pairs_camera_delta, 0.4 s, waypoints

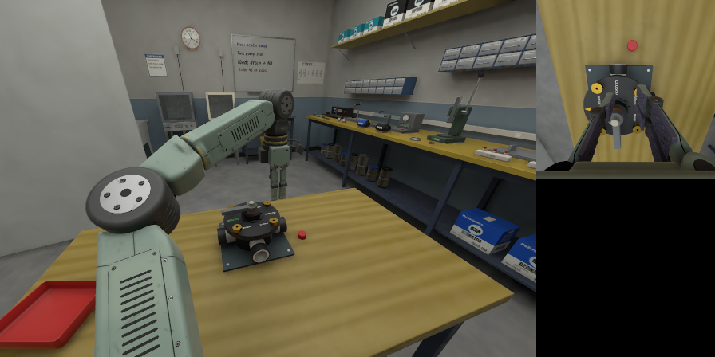R 23 37 573, 1 90 43, 28 41 -87, 34. Base. Camera 469, 0 -90 -43

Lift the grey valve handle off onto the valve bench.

position x=-100 y=+15 z=-3 | base forward=+0 left=+0 turn_left=+0.0
